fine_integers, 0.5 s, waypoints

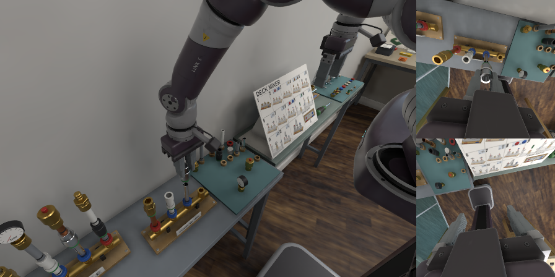R 327 -124 383, 0 0 -100, 0 -100 0, 94. L 447 355 232, 0 0 -100, 0 -100 0, 24. Base. Camera 124 585 677, 54 -53 -65, -69 -72 1
32710,-12445,38278,31404,3,-31,9400,44736,35461,23223,-31415,-7,8,2419,0,0,0

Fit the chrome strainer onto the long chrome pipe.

32701,-12455,38279,31410,2,-19,9400,44790,35475,21167,-31422,-35,2,0,11,1,0
